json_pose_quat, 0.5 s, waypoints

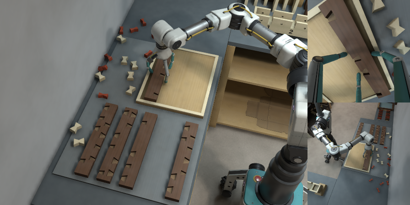R 676 -232 848, -2 -10 -99, 53 -84 7, 89, tips 0 -50 199, 47 27 200, -43 25 199. Base. Camera 393 1073 2259, 15 -61 -78, -96 -27 2
{"arm": {"position": [0.676, -0.232, 0.848], "rotation": [0.045, 0.959, 0.277, -0.024], "gripper": 0.089, "thumb": [0.000, -0.050, 0.199], "index": [0.047, 0.027, 0.200], "middle": [-0.043, 0.025, 0.199]}, "base": [0.000, 0.000, 0.000]}

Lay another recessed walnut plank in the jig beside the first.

{"arm": {"position": [0.676, -0.232, 0.892], "gripper": 0.087, "thumb": [0.000, -0.049, 0.199], "index": [0.043, 0.025, 0.200]}}
